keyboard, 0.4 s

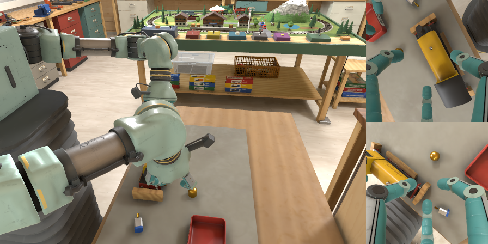R -26 439 434, 7 89 45, -12 45 -88, 40, tips 0 -28 147, 24 14 147, -24 14 147. L -73 426 589, -4 89 -45, -99 3 14, 83, tips 0 50 147, 43 -25 147, -42 -24 147. Base. Camera 574, -1 55 84, 100 1 0

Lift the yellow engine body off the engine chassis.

L> a1 f40
